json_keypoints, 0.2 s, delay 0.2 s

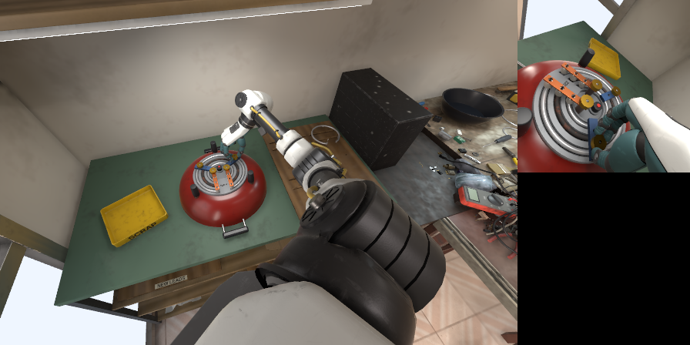R 469 -450 131, 0 -1 -100, 55 84 0, 16, tips 16 32 124, 25 63 125, 6 62 125, -10 42 56, -22 41 51. Base. Head -51 51. Camera 38 -66 732, 40 -49 -78, -78 -63 0
{"arm": {"points": [469.2, -449.7, 251.4, 459.7, -465.3, 131.5, 479.3, -435.5, 131.4], "thumb": [15.6, 31.8, 124.2], "index": [24.7, 63.1, 125.5], "middle": [6.0, 62.1, 124.7], "ring": [-9.9, 42.0, 56.3], "little": [-22.2, 41.5, 51.0]}, "base": [0.0, 0.0, 0.000], "head": [-0.890, 0.888]}

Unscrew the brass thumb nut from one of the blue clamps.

{"arm": {"points": [470.2, -449.1, 251.0, 469.3, -459.8, 131.0, 471.8, -438.7, 131.0], "thumb": [17.0, 48.8, 118.3], "index": [22.7, 53.4, 122.6], "middle": [6.0, 56.5, 122.4], "ring": [-10.0, 42.2, 56.2], "little": [-21.8, 41.5, 51.2]}, "base": [-0.1, 0.0, 0.000]}
